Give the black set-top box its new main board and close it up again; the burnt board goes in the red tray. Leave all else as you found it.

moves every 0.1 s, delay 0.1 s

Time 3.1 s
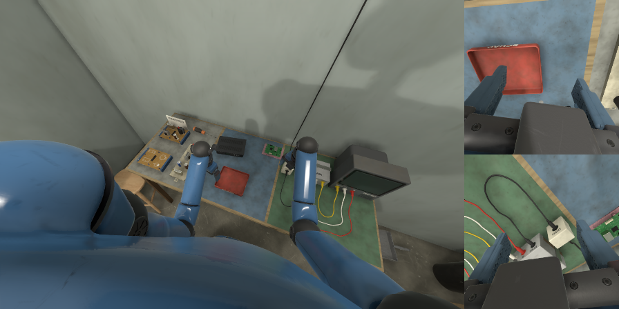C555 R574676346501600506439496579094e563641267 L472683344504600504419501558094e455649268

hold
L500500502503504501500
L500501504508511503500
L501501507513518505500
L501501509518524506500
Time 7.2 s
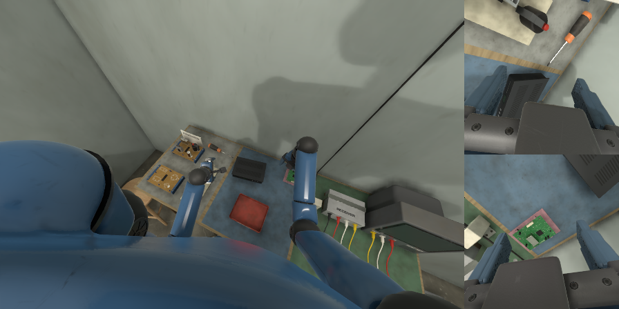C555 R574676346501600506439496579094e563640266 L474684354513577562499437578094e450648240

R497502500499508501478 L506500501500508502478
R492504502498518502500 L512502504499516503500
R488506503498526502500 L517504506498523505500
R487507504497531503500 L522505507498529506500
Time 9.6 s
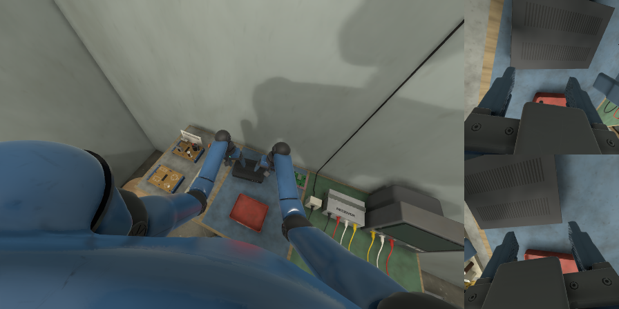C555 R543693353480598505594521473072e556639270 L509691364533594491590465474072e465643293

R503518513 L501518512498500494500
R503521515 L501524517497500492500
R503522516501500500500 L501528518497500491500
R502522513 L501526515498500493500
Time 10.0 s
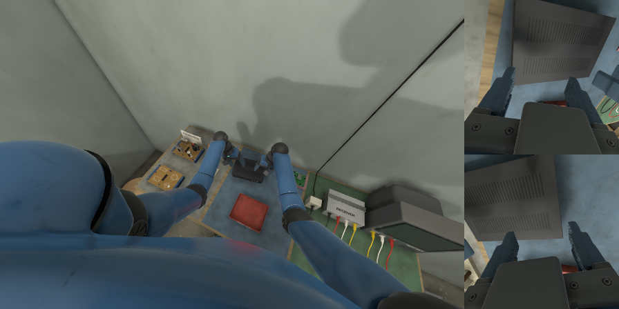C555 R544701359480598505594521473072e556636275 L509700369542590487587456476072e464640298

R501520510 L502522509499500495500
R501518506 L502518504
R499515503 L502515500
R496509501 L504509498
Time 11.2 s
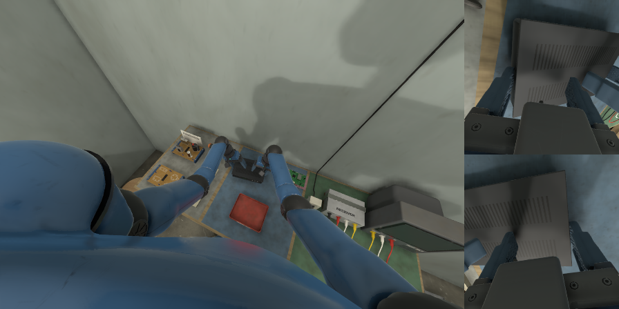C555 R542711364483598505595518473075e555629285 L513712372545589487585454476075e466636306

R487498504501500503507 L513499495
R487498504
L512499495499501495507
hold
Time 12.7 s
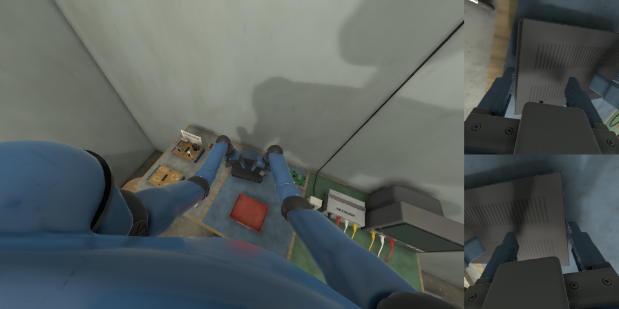C555 R543711364480598506594521473072e556630284 L511711373532594491591467474072e468637304

R505499498 L502498499504500513500
R501499499 L503499499502500507500
R496499501500500500490 L504500499
R494500502 L504500498
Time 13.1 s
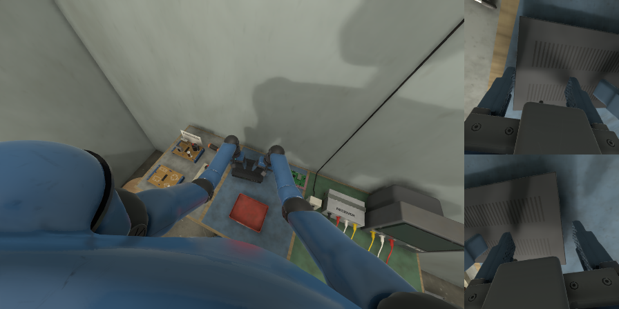C555 R543711363480598506594521473082e556631283 L512711372520598495594479473072e471637303

R495500501 L504499498
R498500500
hold
hold
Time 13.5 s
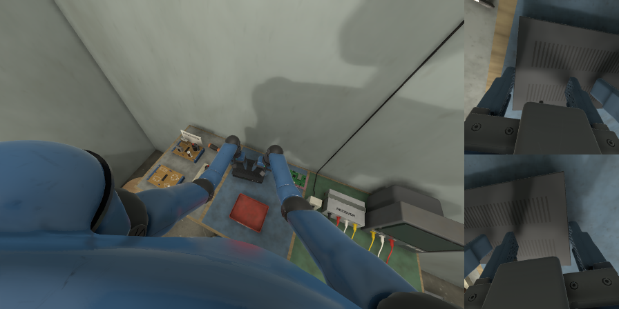C555 R542711364481598506594520473073e555630284 L512711372519598495594480473073e471637303

L503500499
hold
hold
R497487500 L503488499
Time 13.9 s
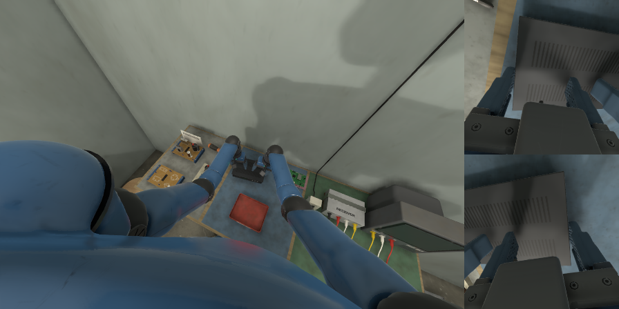C555 R542711364481598506594520473073e555630284 L513711372519598495594480473073e472637303

R499477499 L504477497
R505478492500501501500 L511478491500501499500
R514484483500502501500 L520485483500502499500
R522494474501503501500 L529494475499503499500
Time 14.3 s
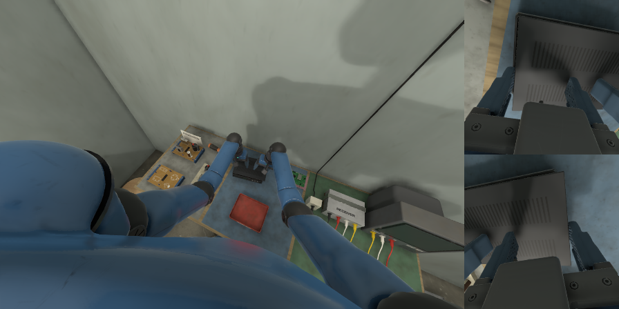C555 R546702360481598506594520472073e557635277 L517703369519598495594481472073e472638299

R528502468501503501500 L535501470499504499500
R532505464500503501500 L538504467499504499500
R533506463500504501500 L539505465500504498500
R533506463500504501500 L540506465500504498500
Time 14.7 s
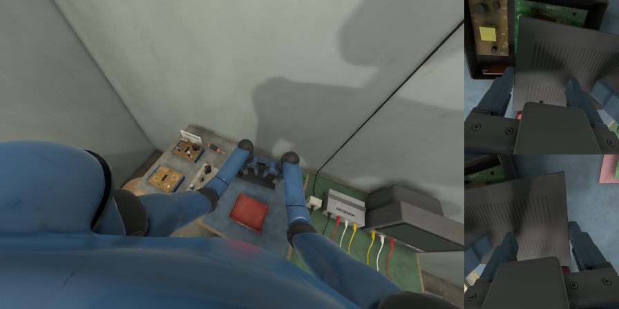C555 R558704347482598507593520468073e560641265 L529704357518598493593481468073e475640295

R532505463500504501500 L539506465499504499500
R532505464500504501500 L539505465499504499500
R532506465500503501500 L538505466499504498500
R528505469501503501500 L534504470499503498500
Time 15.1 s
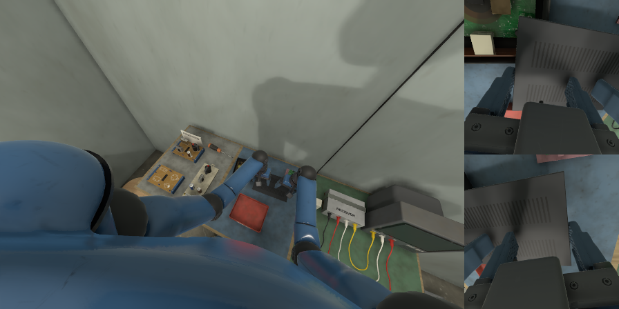C555 R576707329482598508590520462073e563647248 L547707341517598492590481462073e482640288

R523504474501503501500 L530503474500503498500
R518503479 L524502480
R512503485500501501500 L519501485499502498500
R506501492 L512500491
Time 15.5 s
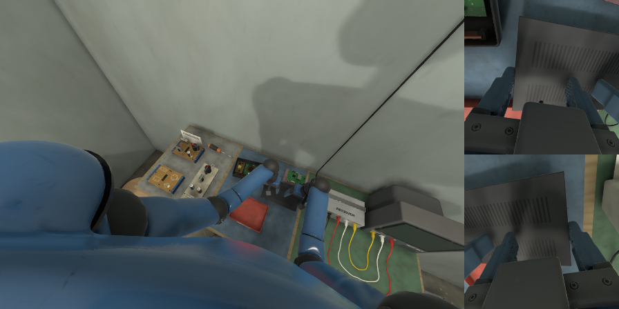C555 R585708319482598509589521459073e563649241 L557709332517598492589481459073e486639286

R500500498
hold
hold
R497510501 L503509498
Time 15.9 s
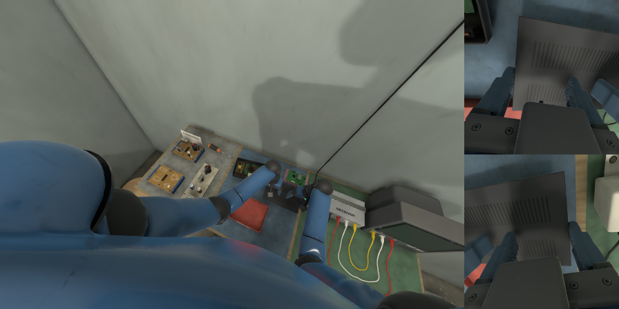C555 R586709318482598509589520459073e563649241 L558709331518598491589480458073e486639286

R498519500 L503518498
R498518501 L503518499
R498515501 L503514500
R497511501 L503510499
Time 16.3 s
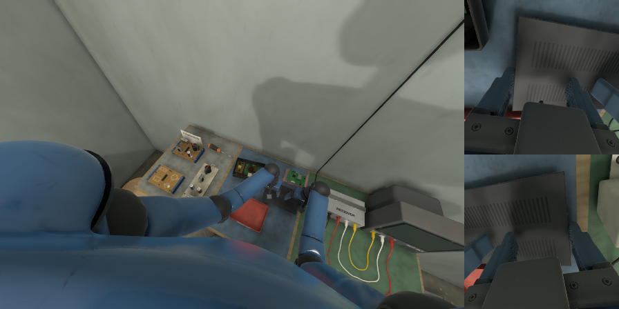C555 R586716318482598509589520459073e563648241 L557717331518598491589480458073e487638287

R498508501 L502507499
R500504500 L501503500
R502501499 L499501501500500499500
R504500498 L496500502
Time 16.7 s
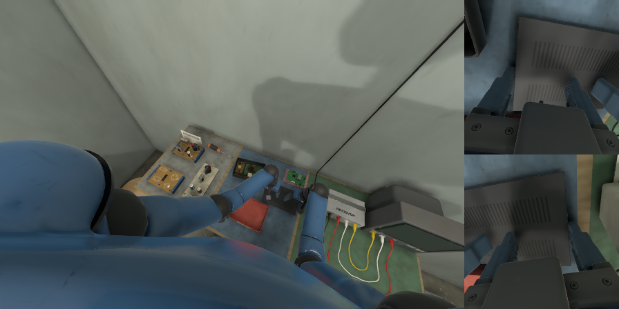C555 R586719318481598509589521459072e563648242 L558719331518598491589480458072e488638288

R505500498 L495500502
L497500502
L499499501
hold
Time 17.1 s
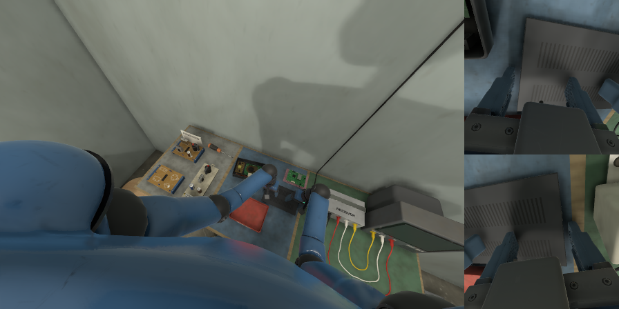C555 R588719318481598509589521459072e564648242 L556719332518598491589480458072e487639287

hold
R501487498501500499500 L499489500
R502473495503500497500 L498477501
R500467488510501491500 L498467501
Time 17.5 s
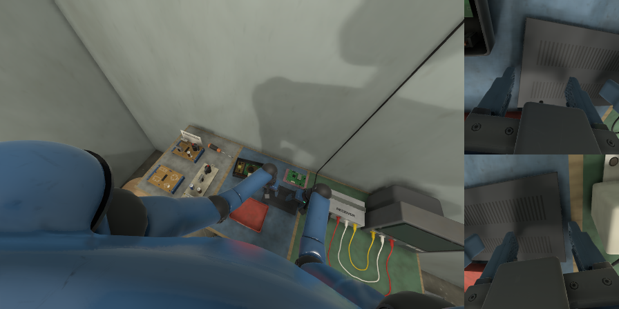C555 R588715317482598511589521459072e563649240 L556715332519598491589479458072e486639287

R498465480517501485500 L499462499
R497461474521501481500 L499457499
R498459472523501479500 L499456499
R498463475521501481500 L500461499
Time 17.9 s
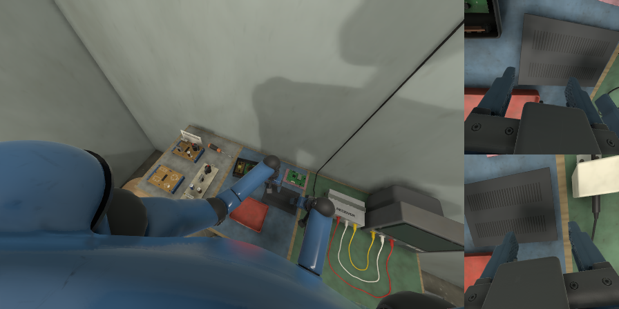C555 R587698308505593536592510462072e553649219 L555698333519598492589479458072e484641285

R498470481517500484500 L501469500
R499482490511500490500 L501483501
R500493497 L501495501
hold
